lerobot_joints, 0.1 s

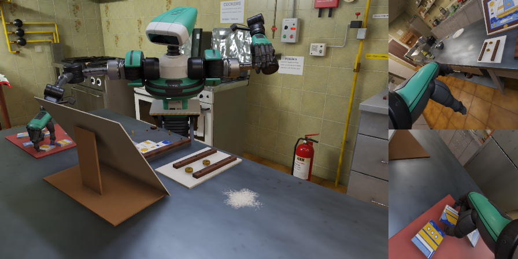R joints 83 85 -78 96 64 -55 42, 540 -500 23, 2 0 -100, 93 -37 2, 36, tips 15 12 124, 15 81 125, 7 43 74, -10 40 66, -22 39 60. L joints 103 99 -46 125 96 -88 29, 378 367 307, 16 0 -99, -99 0 -16, 96, tips 15 12 123, 21 -106 124, 4 -106 125, -13 -107 122, -28 -104 102. Torso joints 217. Base. Camera 1627 68 468, -94 2 -34, 3 100 -1
{"right_j1.pos": 82.5, "right_j2.pos": 85.2, "right_j3.pos": -78.4, "right_j4.pos": 96.3, "right_j5.pos": 64.4, "right_j6.pos": -54.5, "right_j7.pos": 41.5, "right_grip.pos": 37, "right_thumb_x.pos": 14.8, "right_thumb_y.pos": 11.8, "right_thumb_z.pos": 123.8, "right_index_x.pos": 14.7, "right_index_y.pos": 81.4, "right_index_z.pos": 125.3, "right_middle_x.pos": 6.5, "right_middle_y.pos": 43.3, "right_middle_z.pos": 74.4, "right_ring_x.pos": -10.1, "right_ring_y.pos": 40.4, "right_ring_z.pos": 66.4, "right_little_x.pos": -21.5, "right_little_y.pos": 39.1, "right_little_z.pos": 59.5, "left_j1.pos": 102.5, "left_j2.pos": 98.8, "left_j3.pos": -46.0, "left_j4.pos": 125.4, "left_j5.pos": 95.6, "left_j6.pos": -88.1, "left_j7.pos": 29.0, "left_grip.pos": 100, "left_thumb_x.pos": 15.0, "left_thumb_y.pos": 12.0, "left_thumb_z.pos": 123.1, "left_index_x.pos": 21.1, "left_index_y.pos": -105.7, "left_index_z.pos": 124.2, "left_middle_x.pos": 4.0, "left_middle_y.pos": -106.2, "left_middle_z.pos": 125.3, "left_ring_x.pos": -12.5, "left_ring_y.pos": -106.9, "left_ring_z.pos": 121.5, "left_little_x.pos": -28.1, "left_little_y.pos": -104.4, "left_little_z.pos": 102.2, "t1.pos": 216.9, "forward.pos": 0.0, "left.pos": 0.0, "turn_left.pos": 0.0}

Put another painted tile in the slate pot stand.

{"right_j1.pos": 82.2, "right_j2.pos": 85.2, "right_j3.pos": -78.7, "right_j4.pos": 96.3, "right_j5.pos": 63.9, "right_j6.pos": -53.9, "right_j7.pos": 41.9, "right_grip.pos": 32, "right_thumb_x.pos": 14.8, "right_thumb_y.pos": 15.8, "right_thumb_z.pos": 124.4, "right_index_x.pos": 14.7, "right_index_y.pos": 77.4, "right_index_z.pos": 125.3, "right_middle_x.pos": 6.5, "right_middle_y.pos": 43.3, "right_middle_z.pos": 73.7, "right_ring_x.pos": -10.1, "right_ring_y.pos": 40.6, "right_ring_z.pos": 66.4, "right_little_x.pos": -21.3, "right_little_y.pos": 39.0, "right_little_z.pos": 59.1, "left_j1.pos": 102.5, "left_j2.pos": 98.4, "left_j3.pos": -45.9, "left_j4.pos": 125.3, "left_j5.pos": 95.5, "left_j6.pos": -88.4, "left_j7.pos": 29.2, "left_grip.pos": 100, "left_thumb_x.pos": 15.0, "left_thumb_y.pos": 12.0, "left_thumb_z.pos": 123.1, "left_index_x.pos": 21.1, "left_index_y.pos": -105.7, "left_index_z.pos": 124.2, "left_middle_x.pos": 4.0, "left_middle_y.pos": -106.2, "left_middle_z.pos": 125.3, "left_ring_x.pos": -12.5, "left_ring_y.pos": -106.9, "left_ring_z.pos": 121.5, "left_little_x.pos": -28.1, "left_little_y.pos": -104.4, "left_little_z.pos": 102.2, "t1.pos": 216.7, "forward.pos": -0.1, "left.pos": -0.2, "turn_left.pos": 0.0}
